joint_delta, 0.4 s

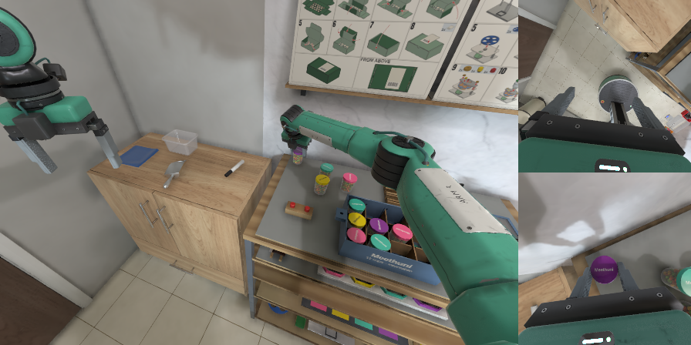R joints 86 20 -94 46 -114 75 -106, 861 -284 73, 32 -30 -90, -68 -73 0, 48. L joints 130 55 -107 110 116 -98 53, 501 285 333, 0 0 -100, 0 -100 0, 110. Torso joints 621. Base. Camera 141 -11 572, 76 -11 -64, -14 -99 0

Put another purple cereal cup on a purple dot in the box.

R508507501513502509502495 B500500500
